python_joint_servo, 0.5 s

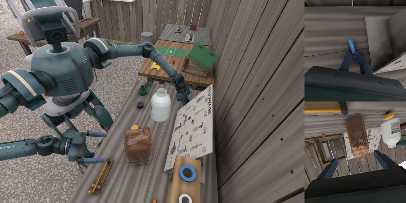R joints 61 84 -88 137 -24 -16 -83, 428 -183 154, 75 61 -25, -63 78 0, 110. L joints 82 57 -100 76 -100 43 -159, 614 397 19, 50 -5 -86, -5 -100 2, 26. Torso joints 303. Base. Camera 774 -383 746, -36 64 -68, 86 51 3
right.servo_j([1.070, 1.475, -1.537, 2.393, -0.422, -0.282, -1.453])
right.gripper.move(0.110)
left.servo_j([1.433, 0.999, -1.752, 1.318, -1.741, 0.754, -2.770])
left.gripper.move(0.026)
torso.move(0.303)
base.move(0.000, 0.000, 0.000)

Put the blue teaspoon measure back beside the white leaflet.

left.servo_j([1.429, 0.996, -1.750, 1.315, -1.744, 0.751, -2.769])
left.gripper.move(0.023)
